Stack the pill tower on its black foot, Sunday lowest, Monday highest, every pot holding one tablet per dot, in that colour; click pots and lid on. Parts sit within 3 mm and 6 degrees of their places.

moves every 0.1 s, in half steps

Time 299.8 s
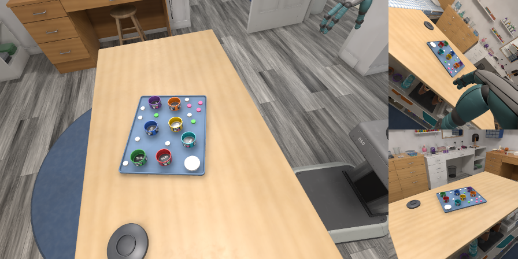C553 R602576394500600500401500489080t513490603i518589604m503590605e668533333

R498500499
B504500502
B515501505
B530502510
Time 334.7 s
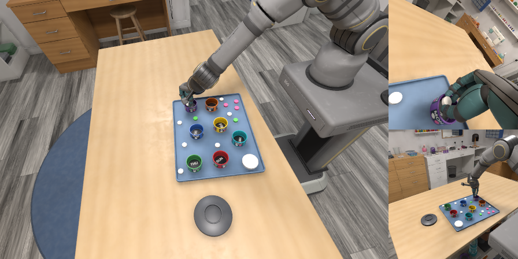C553 R485636386500600500444500583013t513525604i520552605m505551604e555535371

R499506504t500501500i500499500
Rt500499500i500501500m500501500
R501504502t500498500i500502500m500502500
R515498504t500498500i500502500m500503500
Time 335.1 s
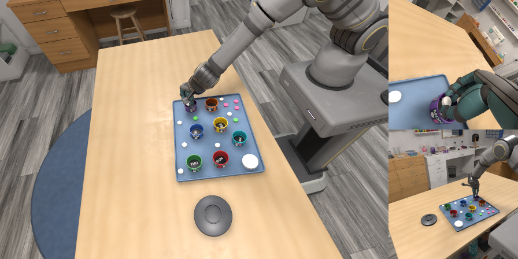C553 R486637386500600500444500583016t513524604i520553605m505552604e555535371

R535492507t500497500i500503500m500503500
R565490511500504500500t500493500i500508500m500508500
R593494514500508500500m500507501
R611498517500512500500m500506501
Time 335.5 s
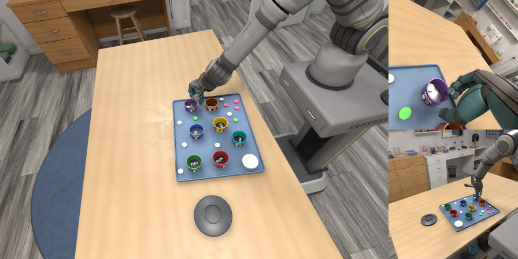C553 R497635388499600500446500584029t513518604i520560605m505560605e560530370

R621502519501514498500e572446477
R625506520501514498500
R627508521501514498500
R625508518501514498500
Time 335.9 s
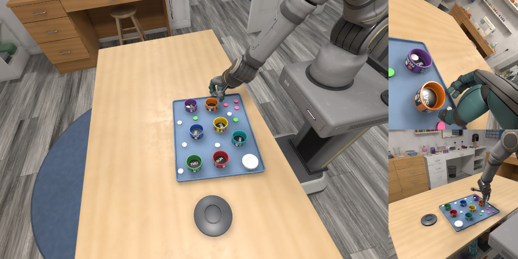C553 R514635390499600500451500587031t512517604i520561605m505561605e569523367

R619508519501514498500
R599508516
R577508514
R546506508
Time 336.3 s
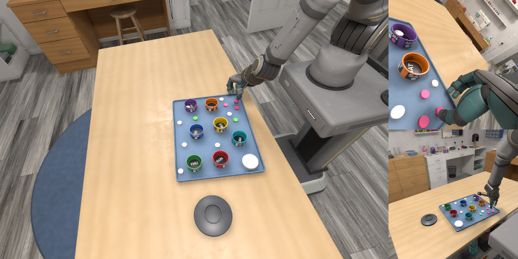C553 R533636393500600500456500590031t512517604i520561605m505561605e576519367

R524506504
hold
R499504502
hold
hold
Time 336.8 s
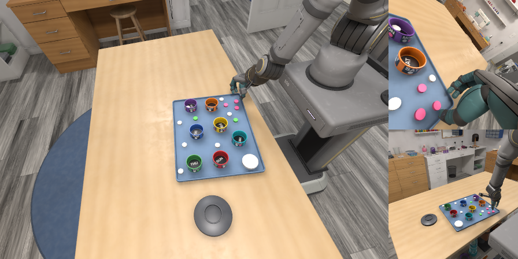C553 R535636393500600500456500590031t512517604i520561605m505561605e577518367

hold
R496528501498500499500t500502501i500497500m500497500
R495550503t500508501i500495500m500495500e479532455
R495562503t500510500i500495500m500495500e473542443
R495556503t500505500i500495500m500495500e479540447
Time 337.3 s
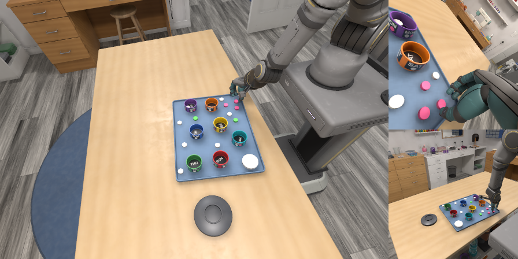C553 R535641393500600500456500590021t513523605i520557605m505557605e573523362

R497540503t500504500i500495500m500495500e493526465
Rt500503499i499498499m500498499e503512480
Rt500501500i500498500m500498500
Rt500503499m500499499
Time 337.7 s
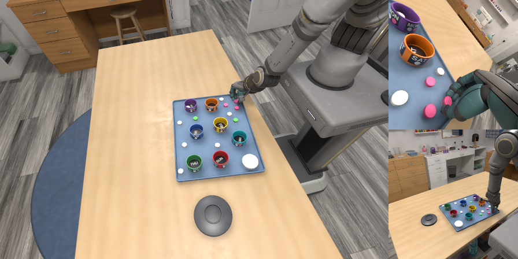C553 R535645393500600499456501590015t513525604i520553605m505553605e571526359

R496510501i500498500m500498500
hold
hold
hold
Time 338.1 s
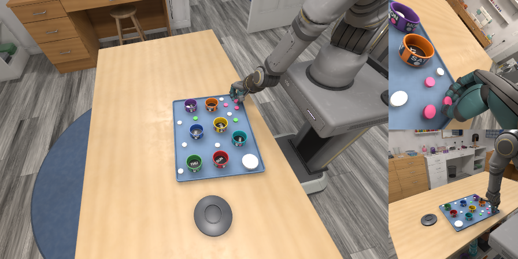C553 R535645394500600499457500590013t513526604i520552605m505552605e571526359

R484488498
R470468496
R448454495501492498500
R433452495500482500500
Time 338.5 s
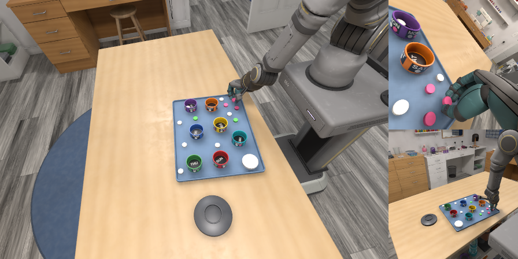C553 R531641393500600500456500590013t512526604i520552605m505552605e572523363

R427462493500468500500t501502500
R427472493500458500500
R423480492500452500500
R417484493500450500500
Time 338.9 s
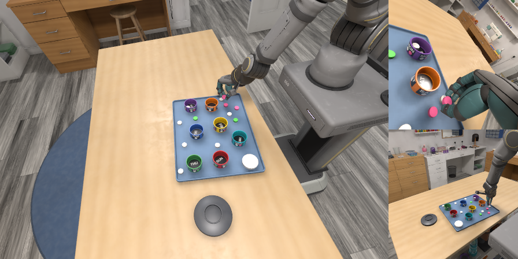C553 R520636392500600500439500579013t513526604i520553605m505552605e572521367

R409488493500450500500e497502495
R407488490500448500500
R411492491500448500500
R420494491500448500500
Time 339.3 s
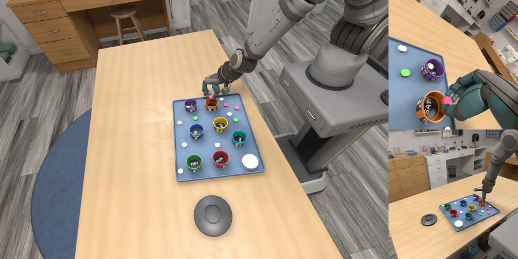C553 R507634390500600500419500559013t513526604i520553605m505552605e569524366

R423498494500454500500
R423502494499460502500
R427512493499472502500
R436522494
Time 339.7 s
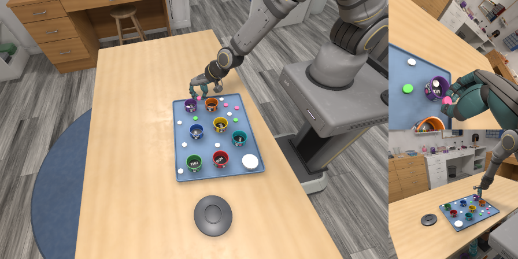C553 R497634389500600500409500541013t513526604i520553605m505552605e564526373

R454522494
R473516499500498500500
Rt499503499m500498499
hold
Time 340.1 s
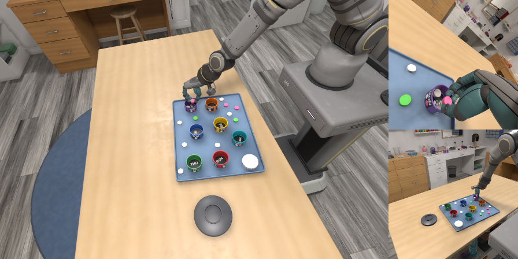C553 R490636389500600500407500537013t513526604i520553605m505552605e560529373

hold
hold
R498506501t500501500m500499500
R499508502t501500500i500500501m500500501
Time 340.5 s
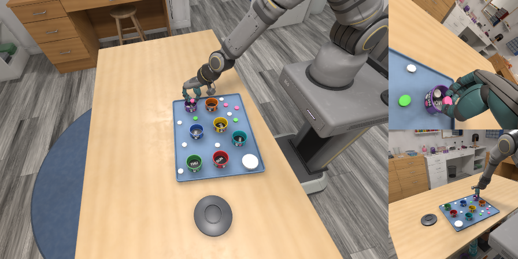C553 R490636389500600500407500537013t512527604i520553605m505552605e560529373

Rt500499500i500501500m500501500
R501504502t500498500i500502500m500502500
R513496507t500498500i500503499m500503499
R530490512500498500500t500497500i500504500m500503500
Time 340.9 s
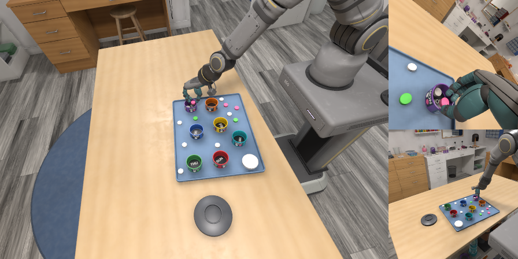C553 R491636389500600500407500537016t513525604i520554605m505554605e560529374

R549488519500488500500t500493500i500507500m500507500
R567492522500478500500m500507500
R582494527500468500500t500495500m500505500
R594496529500462500500
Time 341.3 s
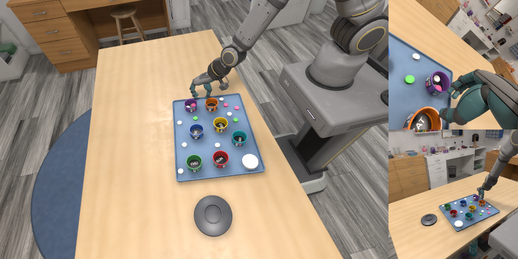C553 R501635392500600500404500528030t512518604i520561605m505561605e565522386

R592500526498460499500
R585504522498464499500
R570512518498474499500
R556518517
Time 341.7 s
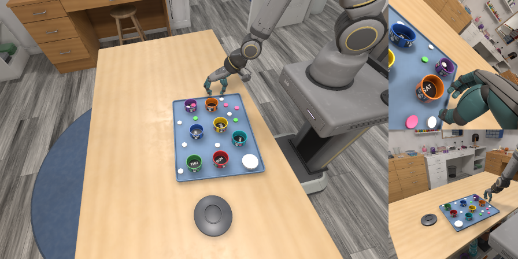C553 R515634396500600500400500510031t512517604i520561605m505561605e572518399

R534516511
hold
hold
hold
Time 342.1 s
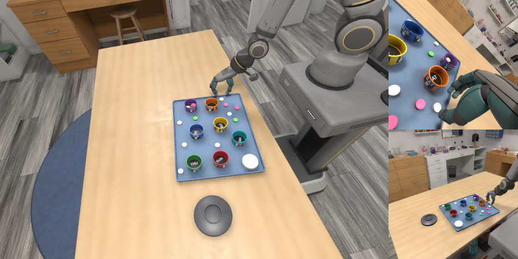C553 R520636397500600500400500507031t512517604i520561605m505561605e573518401

hold
hold
hold
R497502503
hold
R499502504
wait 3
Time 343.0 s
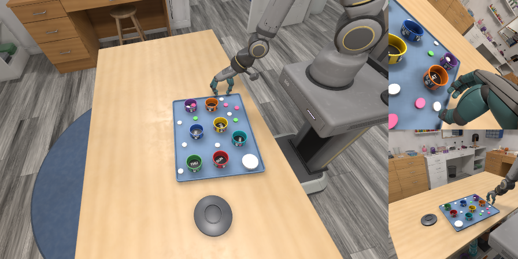C553 R520636397500600500400500507031t512517604i520561605m505561605e574518401

R497528503501500498500t500503500i500497500m500498500
R497552503t500505500i500495500m500496500
R495562503i500495500m500496500
R496556501t500504500i500495500m500496500
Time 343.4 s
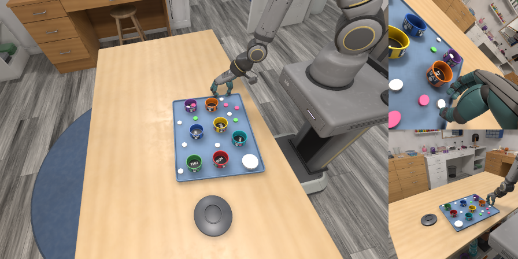C553 R520640397501600500400501507025t512521604i520558605m505559605e569522403

R498540501t500504500i500495500m500496500
Rt500504500i500496500m500496500
Rt500502500i500499500m500498500
Rt500503500i500498500
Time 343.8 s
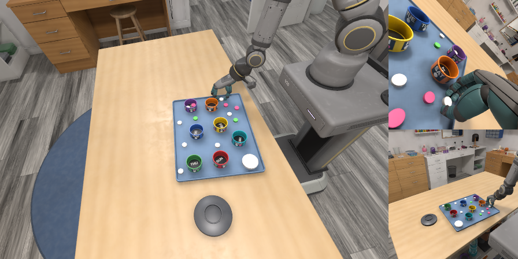C553 R520645397500600500400500507016t513524604i520553605m505554605e565524404

Rt500503499m500499499
Ri500497499
Rt500503499m500499500
hold
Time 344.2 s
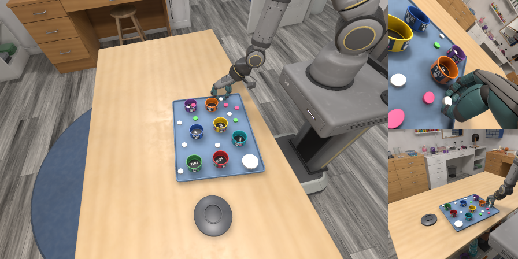C553 R519645397500600500400500507014t513526604i520552605m505553604e565525404

R500508500i499498500
R500506500
R499504502
R499504502
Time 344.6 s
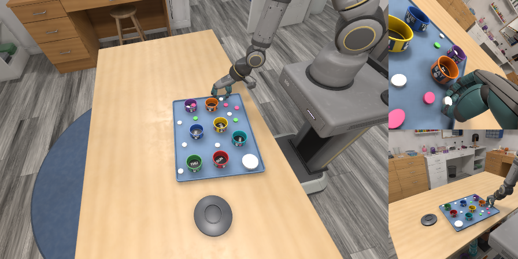C553 R520645397500600500400500507014t512526604i520552605m505553605e565524404

hold
hold
R498486501
R496466499
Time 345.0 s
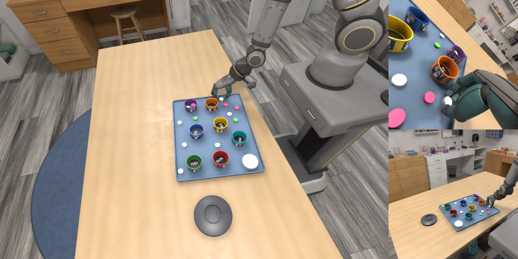C553 R520645397501600500400501507014t512526604i520552605m505553605e566524404

R486442490
R475434477500498500500
R458454456500494500500
R445482442500490500500
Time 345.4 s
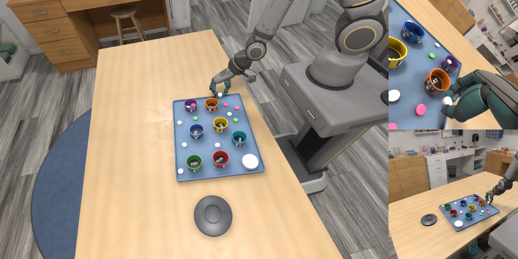C553 R517635394500600500400500506014t512526604i520552605m505553605e572518399

R443504442500490500500
R452514452
R470514472
R483510485
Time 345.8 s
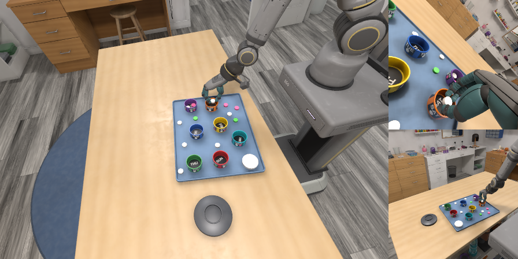C553 R510636386500600500400500502014t512526604i520552605m505553605e568520395

hold
hold
hold
R497504503t500501500
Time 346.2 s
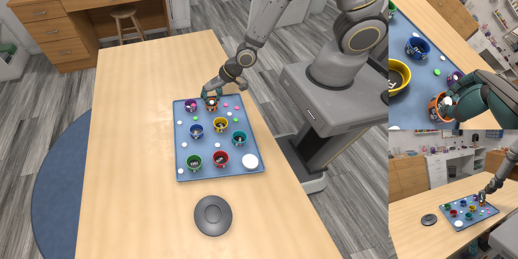C553 R509636385500600500400500502014t512526604i520552605m505553605e567521394

R499506504i500499500
Rt500499500i500501500m500501500
R496504501t500499500i500502500m500502500
R482496491498496499500t500498500i500502500m500503500
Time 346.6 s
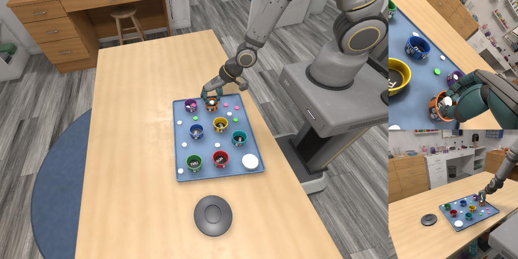C553 R509636385500600500400500502016t512525604i520553606m505554605e567521394

R463490476498494499500t500497500i500503500m500503500
R435494456500486500500t500493500i500508500m500507500
R416500441500480500500
R414506440500480500500
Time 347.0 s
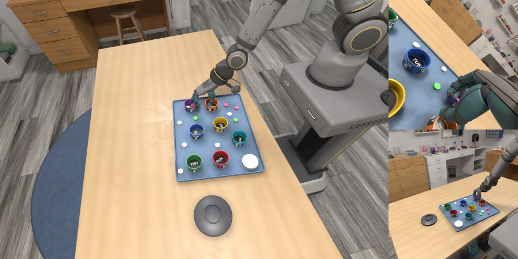C553 R499635379500600500400500494029t512519604i520561606m505560605e565523392

R426508450499486502500
R453508467499492502500
R473506483
hold
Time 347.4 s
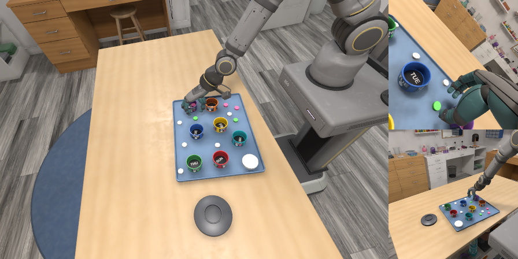C553 R492636373500600500401500489031t512518604i520562606m505561605e560526389

hold
hold
hold
R497528503499500498500t501504501i500494500m500495501
R497552503m500491501
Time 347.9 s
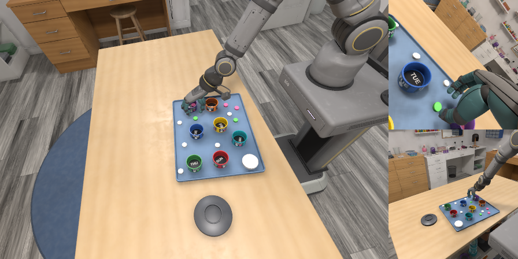C553 R492636373500600500401500489029t512518604i520561606m505560605e560527389

R497562503t501505500i500494500m500495500
R497558503t500506500i500494500m500495500
R498540501t500503500i500498500m500499500
Rt500503499i500498499m500497499
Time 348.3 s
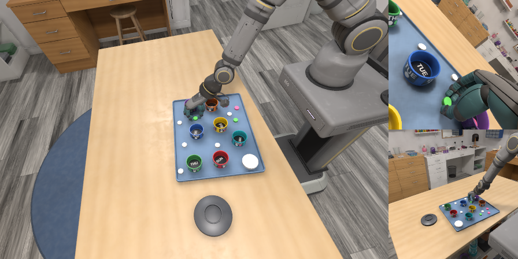C553 R492645373501600500401501489016t513524605i520553606m505553605e555532390

Rt500502500i500499500m500498500
Rt500504499i500497499m500498499
hold
hold
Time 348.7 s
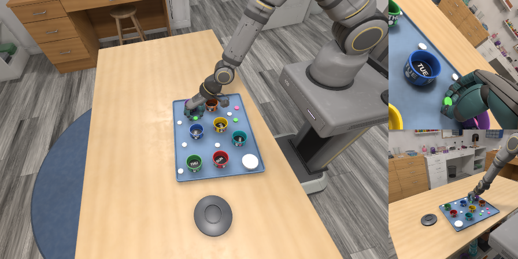C553 R492645373501600500401501489013t513525604i520551605m505551605e555533390

R499486498i500499500
R503464490
R513442466500498500500
R526434441500494500500
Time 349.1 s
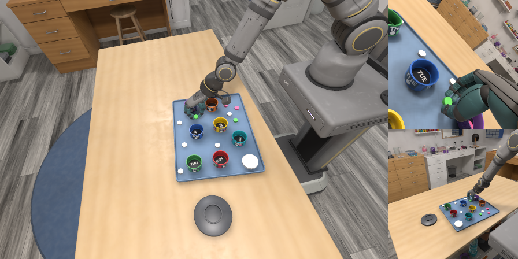C553 R493639370501600500401501489013t513526604i520552605m505552605e557529388

R539446413500484500500
R548464397500476500500
R553482386500470500500
R554496382500470500500
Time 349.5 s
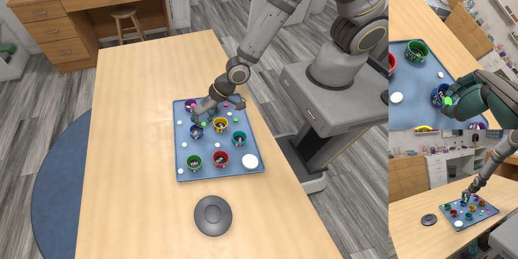C553 R501633354500600500403500477013t513526604i520552605m505552605e565523380

R555504378500470500500
R557508378500472500500
R556512382498472499500
R552514389498474499500
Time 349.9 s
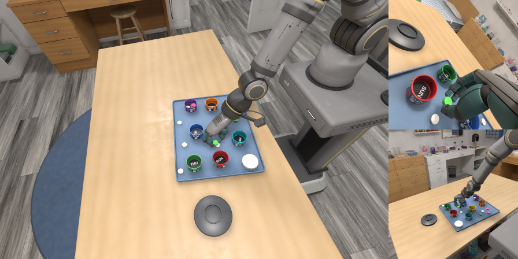C553 R510634335500600500407500462013t513526604i520552605m505552605e568522372

R542518410498480499500e519504449
R531520429e519506451
R519518458e516504463
Re515502473
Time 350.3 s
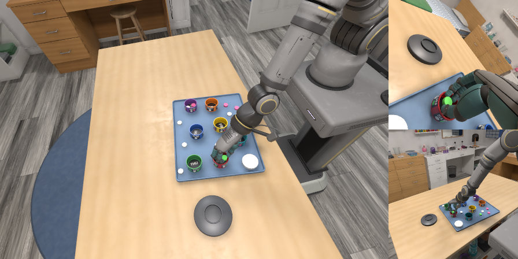C553 R515636324500600500410500456013t513526604i520552605m505552605e569524366

hold
hold
hold
hold
R488504505
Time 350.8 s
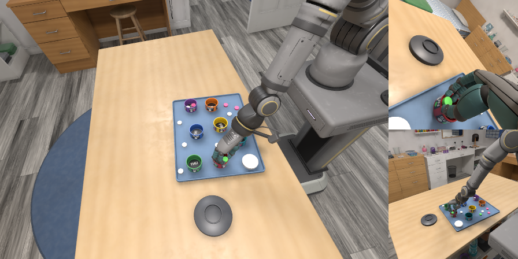C553 R516636323500600500410500456013t513526604i520552605m505552605e569524365

R484504506
R484504506
hold
hold
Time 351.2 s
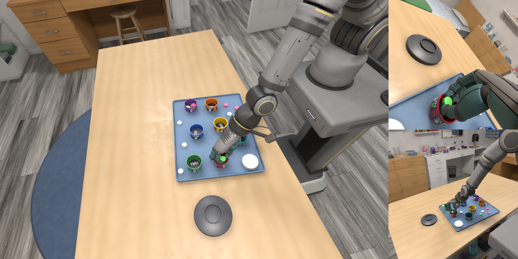C553 R514636323500600499410500456013t513526604i520552605m505552605e568525365

hold
R495506503t501502500
R497508503t500501500i500499500
Rt500499500i500501500m500501500
R497506505t500499500i500502500m500502500
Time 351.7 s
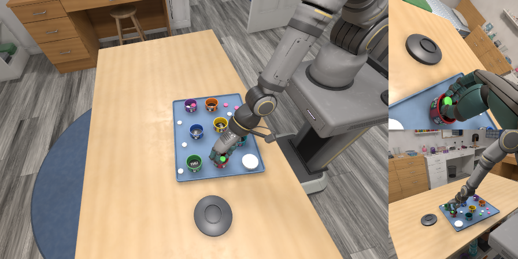C553 R514636323500600499410500456014t513525604i520552605m505552605e568525365

R495498519t500498500i500503500m500503500
R491492541500498500500t500497500i500503500m500503500
R488494569500496500500t500493500i500507500m500507500
R485500591502494501500i500507500m500507500
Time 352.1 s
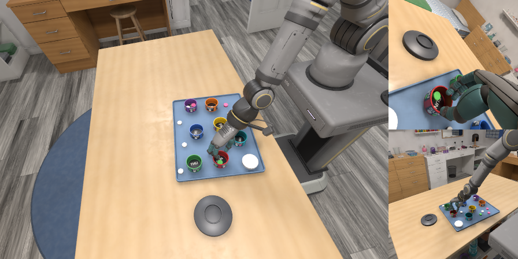C553 R513635330500600500411500455024t512520605i520558605m505558605e567524370

R485508589500494500500
R489510576
R491508549
R495506528500498500500
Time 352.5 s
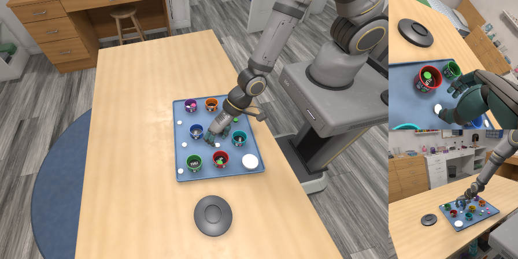C553 R511636341500600500412499453031t512518604i520561605m505561605e564523381

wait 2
R497504503
hold
R497508503501500498500t500503500i500497500m500498501
R497528503t500506500i500495500m500493501
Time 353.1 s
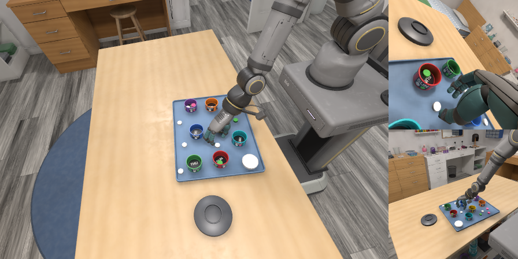C553 R511636342500600500412500453030t512518604i520561605m505561605e564523382

R498548501
R496558501501500498500t500505500i500495500m500494500
R496554501t500504500i500495500m500496499
R497538503t501500500i500499500m500498499
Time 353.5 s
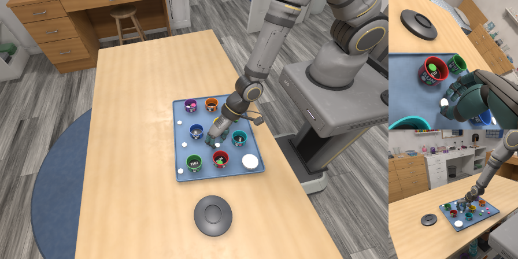C553 R511643341501600500412501453017t513524604i520555605m505554605e559528381

R497522503t500503499i499498499m500497499
Rt500502500i500498500m500499500
Ri500498500
Rt500503500i500499500
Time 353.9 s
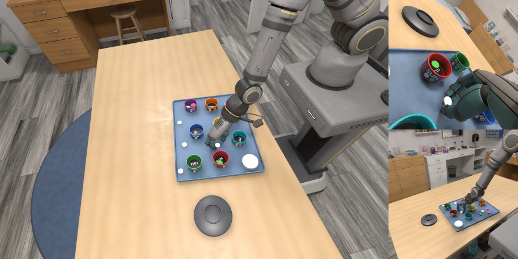C553 R511645342501600500412501453014t513525605i520553605m505552605e558529380

Rt500504499i500498500m500499500
hold
hold
R503486503m500498499
R514464504501498498500
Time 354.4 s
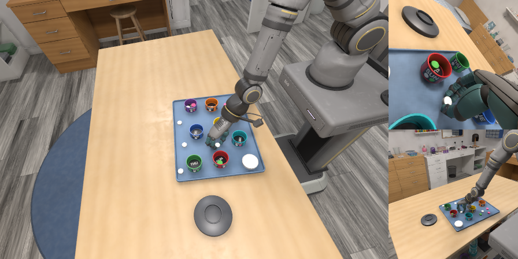C553 R511645342501600500412501453013t513526604i520552605m505552605e558529380

R528448505500490500500
R546444508500480500500
R562454508500468500500
R572466510500458500500
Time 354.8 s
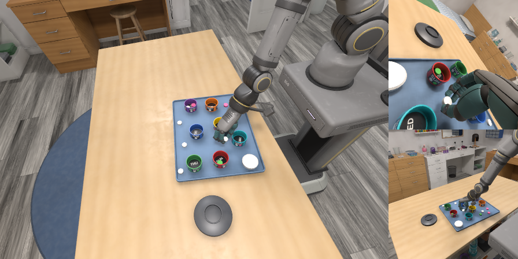C553 R519636342500600501418500443013t513526604i520552606m505551605e565522385

R572480510500454500500
R563490510498456499500
R556508508498468499500e513494537
R546520508
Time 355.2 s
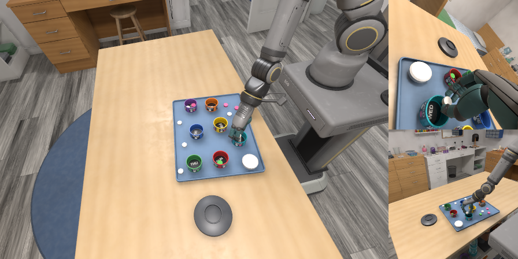C553 R529634343500600500431500428013t513526604i520552606m505551605e568520395

R530522506
hold
hold
R499504504501500498500
